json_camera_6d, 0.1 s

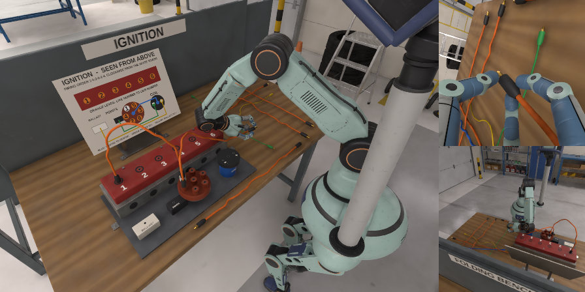R 135 -72 1078, 75 13 65, -48 77 41, 23, tips 0 -27 148, 14 7 147, -14 8 147. Base. Camera 1621, 1 -72 -69
{"arm": {"position": [0.135, -0.072, 1.078], "rotation": [0.448, 0.621, -0.643, -0.484, 0.773, 0.409], "gripper": 0.023, "thumb": [0.000, -0.027, 0.148], "index": [0.014, 0.007, 0.147], "middle": [-0.014, 0.008, 0.147]}, "base": [0.000, 0.000, 0.000]}

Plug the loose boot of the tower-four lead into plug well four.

{"arm": {"position": [0.135, -0.072, 1.078], "rotation": [0.448, 0.621, -0.643, -0.484, 0.773, 0.409], "gripper": 0.005, "thumb": [0.000, -0.022, 0.148], "index": [0.011, 0.004, 0.147], "middle": [-0.010, 0.005, 0.145]}, "base": [0.000, 0.000, 0.000]}
